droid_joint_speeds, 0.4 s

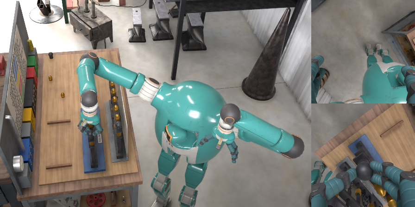R joints 132 96 -99 111 -65 100 -56, 373 -358 1150, 0 -6 -100, 9 -99 6, 19, tips 0 -18 143, 12 19 145, -12 19 146. L joints 132 80 -64 112 -42 113 -15, 276 208 1275, 0 0 -100, 0 -100 0, 126, tips 0 75 145, 12 -74 147, -12 -74 147. Torso joints 473. Base. Camera 1161 296 2446, -62 -27 -73, -45 89 6

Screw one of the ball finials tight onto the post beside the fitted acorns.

[0.15, -0.04, -0.21, -0.10, 0.09, -0.01, 1.97, 0.96, 0.000, 0.000, 0.000, 0.000, 0.000, 0.000, 0.000, 0.000, 0.000, 0.01, 0.00, 0.00, 0.00, 0.00, 0.01, 0.01, 0.00, 0.000, 0.000, 0.000, 0.000, 0.000, 0.000, 0.000, 0.000, 0.000, -0.002, 0.000, 0.000, 0.000]
